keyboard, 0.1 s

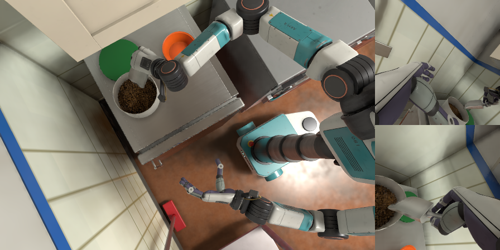R -157 930 335, -6 90 43, -94 -20 28, 8, tips 15 35 121, 23 58 122, 4 58 123, -8 29 64, -17 31 57. L 40 889 -51, -48 26 84, 88 13 46, 93, tips 20 20 118, 24 -117 111, 5 -107 122, -13 -105 120, -28 -102 98. Camera 1207, 0 99 11, 100 0 0

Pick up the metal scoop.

R> a2 f12 s3 i2 q2 l1 x8
